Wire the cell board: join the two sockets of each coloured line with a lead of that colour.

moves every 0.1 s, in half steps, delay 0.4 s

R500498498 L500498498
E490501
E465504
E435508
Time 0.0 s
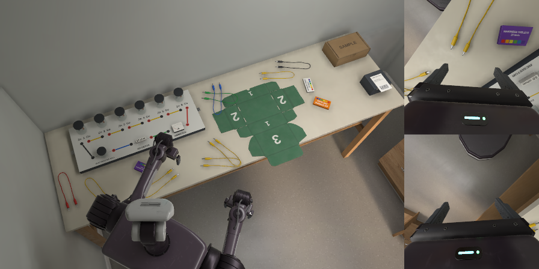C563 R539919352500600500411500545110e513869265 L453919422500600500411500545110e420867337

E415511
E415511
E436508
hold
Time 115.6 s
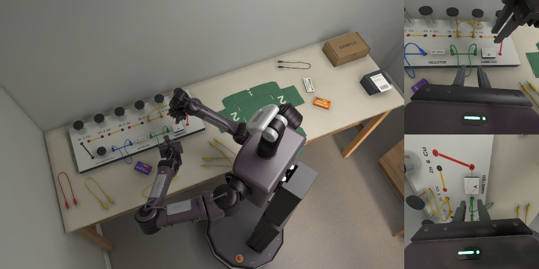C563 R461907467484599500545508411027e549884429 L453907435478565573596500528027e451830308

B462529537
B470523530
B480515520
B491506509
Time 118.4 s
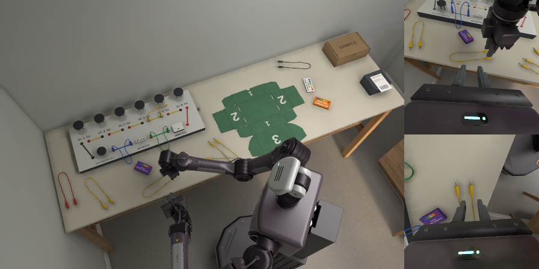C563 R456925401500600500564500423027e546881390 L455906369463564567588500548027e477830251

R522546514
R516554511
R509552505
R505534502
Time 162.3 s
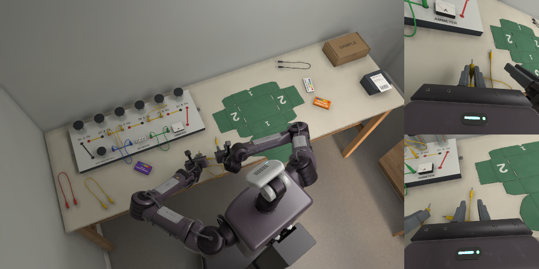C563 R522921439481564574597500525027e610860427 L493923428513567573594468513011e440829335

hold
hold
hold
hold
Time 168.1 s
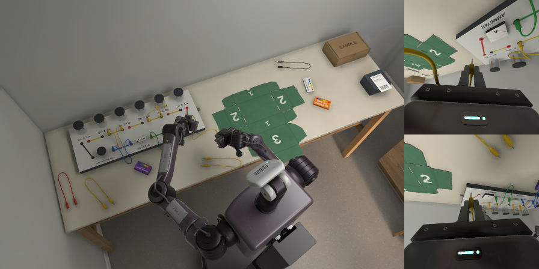C563 R517897445462577552420501439011e606894377 L482897468517577562404500528011e457844351

L501498496501500498500
hold
hold
B504501502
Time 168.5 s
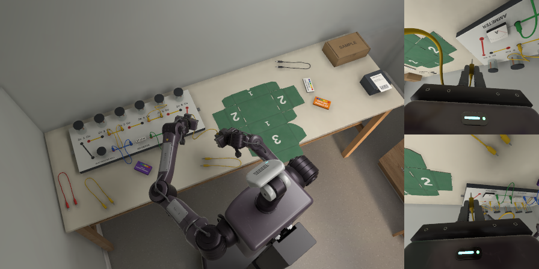C563 R517897445462577551420500440011e605894378 L482896468517577562404500527011e457844351

B511503507
B519506512
B527508517
B533510521
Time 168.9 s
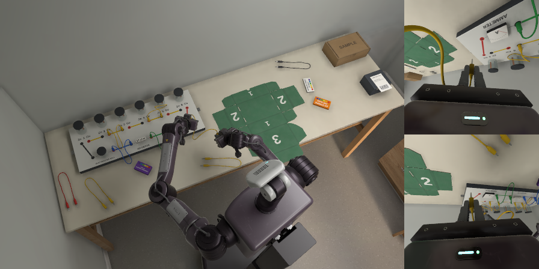C563 R516896445462577551420500440011e605894378 L482896468517576562404500527011e456845351

B538511524
B542512526
B545513528
L501496496 B545514529
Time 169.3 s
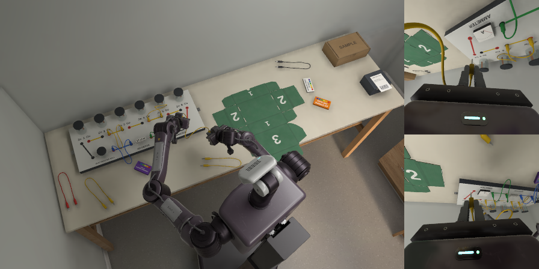C563 R500897450459577549423500436011e592894388 L465897471514577563402500522011e446844353

B545514528
B543513527
B541512526
B536511523
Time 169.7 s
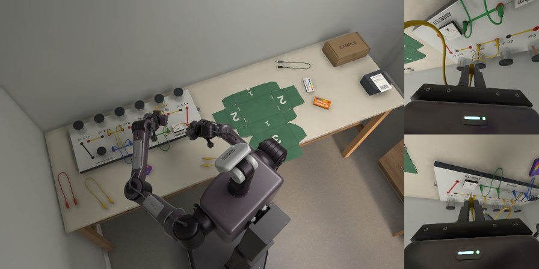C563 R473897456455577546429500430011e570894402 L435897475509577564401500514011e426845355

B531510520
B525507516
B518505511
B510503506
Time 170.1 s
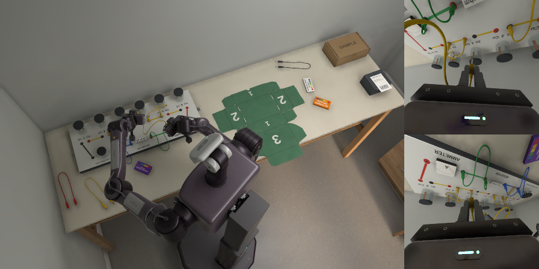C563 R446897460452577542435501424011e547894413 L407896475504576564400500506011e408845355

hold
hold
hold
hold
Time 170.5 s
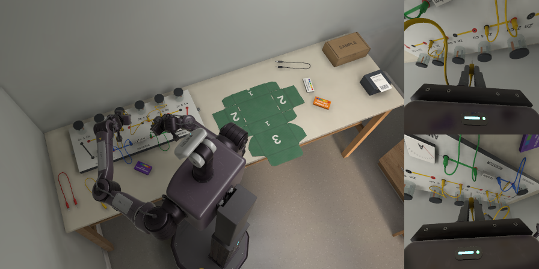C563 R433897461450577540438501422011e537894418 L394897475502576564400500502011e399845354

hold
hold
hold
hold
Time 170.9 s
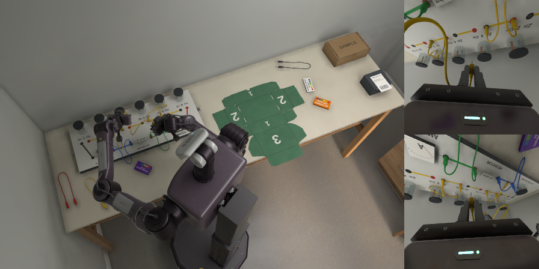C563 R435896460450577540438500422011e537894418 L395896474501576564400500502011e400845354

hold
hold
hold
L500504497
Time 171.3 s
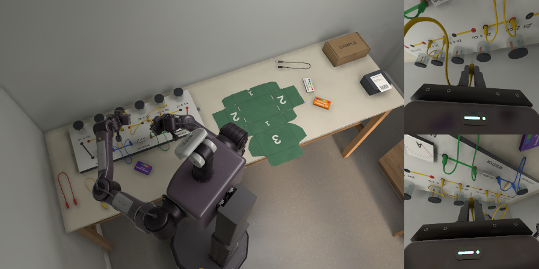C563 R434897461450577540438500422011e537894418 L395896475501576564400500502011e400844355

L502510499500502500500
L502526499
L503544500
L503558500
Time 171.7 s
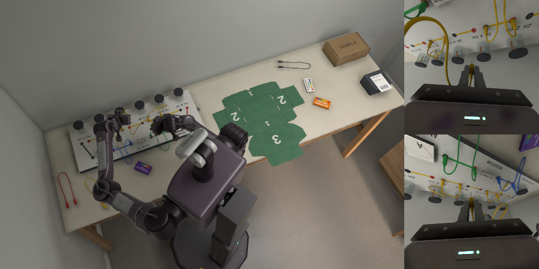C563 R434897461450577540438500422011e537894418 L395897474501576564400500502011e400845355

L503566500
L501566502
L503562500
L503546500
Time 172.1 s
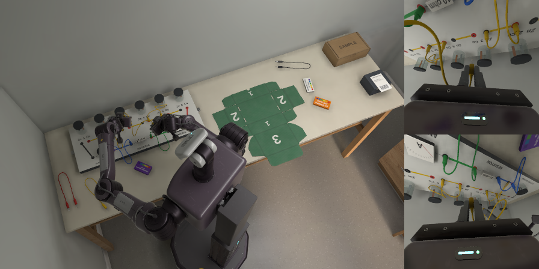C563 R434897461450577540438500422011e537894418 L395906475502577564400500503011e402848356

L502528499
L500512497
L502504496
hold
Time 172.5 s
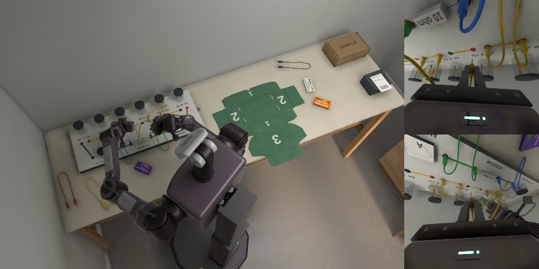C563 R434897461450577540438500422011e537894418 L395920476502577564400500503011e406853358

hold
hold
hold
hold
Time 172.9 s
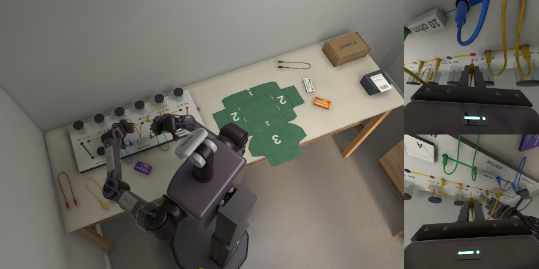C563 R434897461450577540438500422011e537894418 L395922476502577564400500503011e407854358

L502496496
hold
L502496496
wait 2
L500500497
L499504498
L499510498
L500514497
L502516496
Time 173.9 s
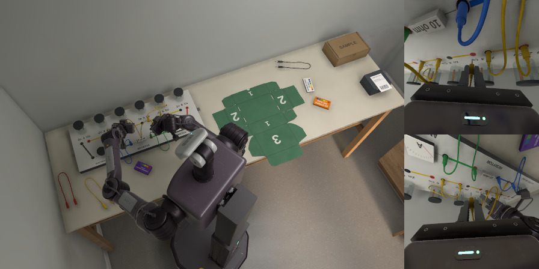C563 R434897461450577540438500422011e537894418 L395922476502577564400500503011e407854358

L500514497
L500510497
L502504496
hold
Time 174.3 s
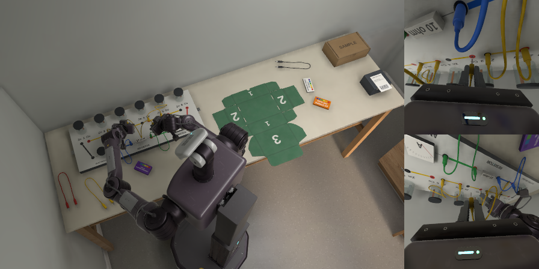C563 R434897461450577540438500422011e537894418 L395925476502577564400500503011e408854359

hold
L502508496
L502514496
L502526496
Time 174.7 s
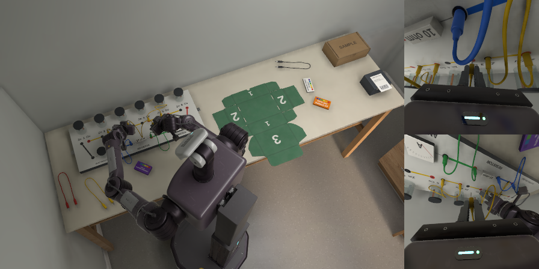C563 R434896460450577540438500422011e537894418 L395926476502576565400500503011e409855359

L502536496
L502532496
L501536494
hold
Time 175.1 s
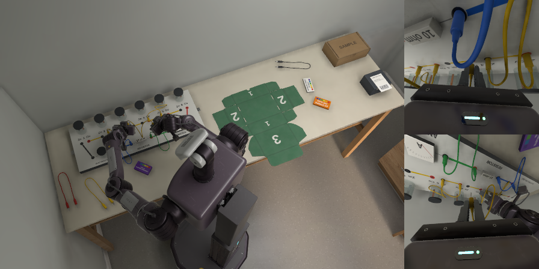C563 R434896460450577540438501422011e537894418 L395928476502576565400500503011e410856360

hold
L501526492
L501518492
L502508493
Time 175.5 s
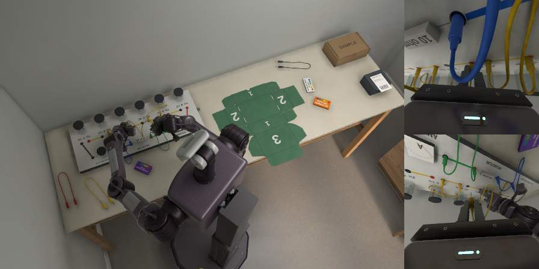C563 R434896460450576540438501422011e536894419 L395929477502574567400500503011e411856361

L502500493
hold
hold
L501504494
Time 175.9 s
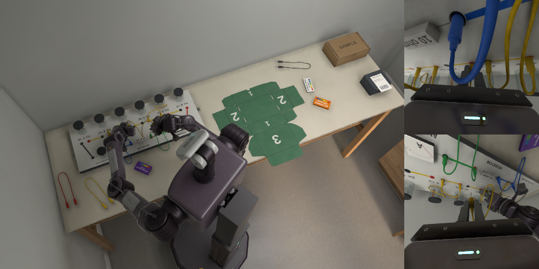C563 R434897461450577540438501422011e536894418 L395929477502575566400500503011e410856360

L501510494
L501522494
L501534494
L501540494
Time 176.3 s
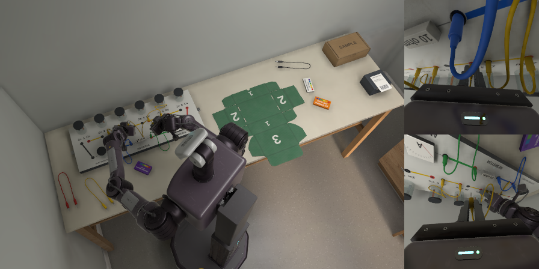C563 R434897461450577540438500422011e537894418 L395929477502576565400500503011e410856360

L499544493
hold
hold
L501524492
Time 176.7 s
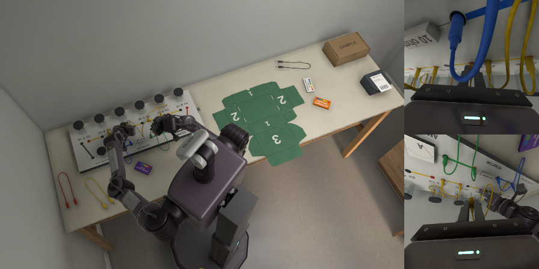C563 R434896460450576540438501422011e537894418 L395930477502574567400500503011e411856361

L501512492
L502502493
L502492493
L502490493e498486507
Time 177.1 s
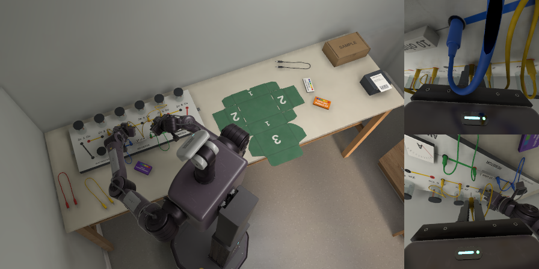C563 R434896460450577540438501422011e536894419 L395930477502574567400500503011e412856361

Le499486508
hold
hold
L501494494
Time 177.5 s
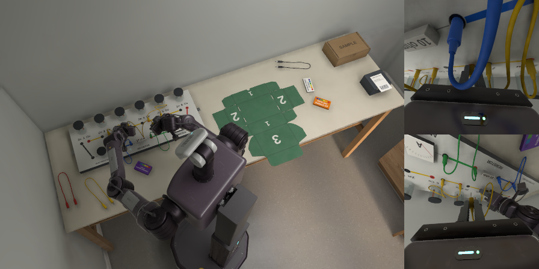C563 R434897461450577540438500422011e537894418 L395930477502576565400500503011e410856360

L501496494500500500510
L501498494500500500509
hold
hold
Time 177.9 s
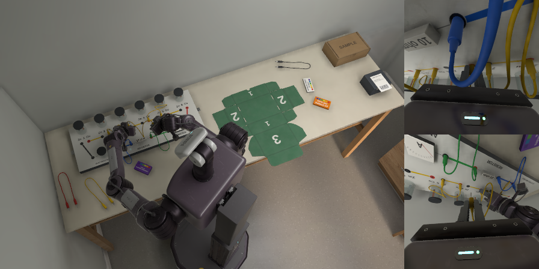C563 R434897461450577540438500422011e537894418 L395930477502576564400500503011e410855360

hold
hold
R499498498 L502494496
R492500506 L502486493
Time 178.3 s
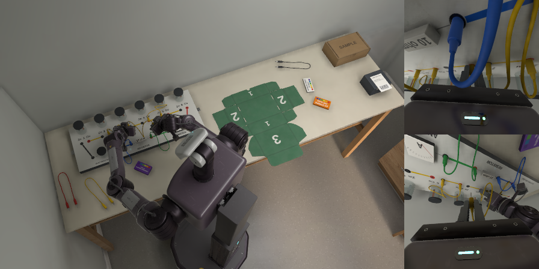C563 R434897461450577540438500422011e537894418 L395930476502576564400500503020e410855361

R481504518 L501472486
R460512543 L500444472
R439516565 L497420458
R428522574 L487422449
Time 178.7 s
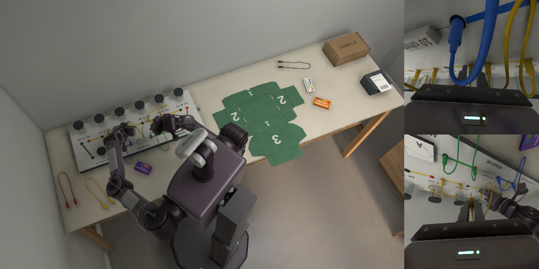C563 R433897461450577540438500422011e536894419 L395929476502577564400500503020e409855360

R430528572 L478436438
R450538556500502503500 L463450422
R474550531 L453460410e461484421
R490560510501500502500 L453466410500500500500e468482426
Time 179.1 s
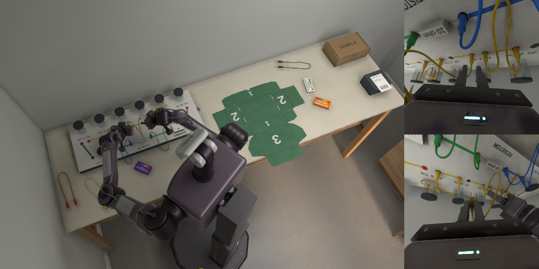C563 R421901475450577540438501422011e526891428 L394915468502576564400500503020e400853348

R500564500 L460472425e479486440
R503554497 L476484455
R503540500 L491496482
R503520500 L497498497
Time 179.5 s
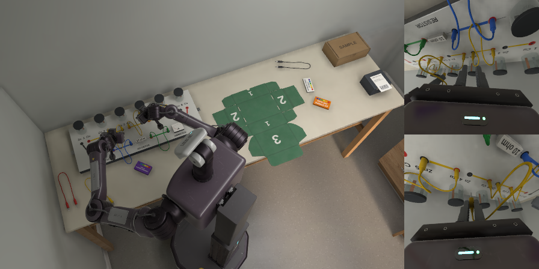C563 R413912483450577540437500422011e525887438 L384906450501577564400500502020e392851330

R503506500
hold
R502498496 L503498497
hold
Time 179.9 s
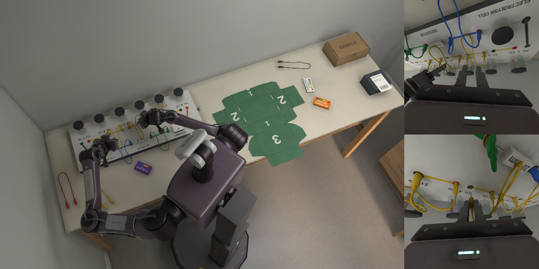C563 R413921483450577541437500422011e528887439 L380904444502577564400500503020e390850325

hold
hold
hold
hold
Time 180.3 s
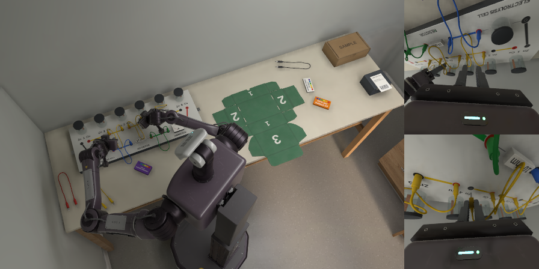C563 R413921483450577540437500422011e528887440 L380904444502577564400500503020e390850325

R503498500 L503500500
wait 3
R502500499
R500504500
R500510500
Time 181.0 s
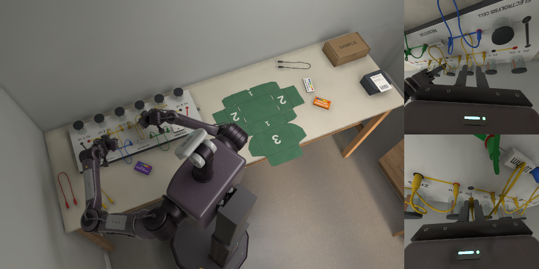C563 R413921483450577540437500422011e528887440 L380904444502577564400500503020e390850325

R502514499
R502516499
R502514499
R502510499
R502510499
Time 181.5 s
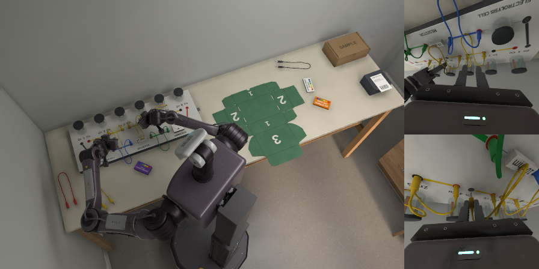C563 R413924484450577540437500422011e528886440 L380904444502577564400500503020e390850325

hold
hold
R503508500
R503516500
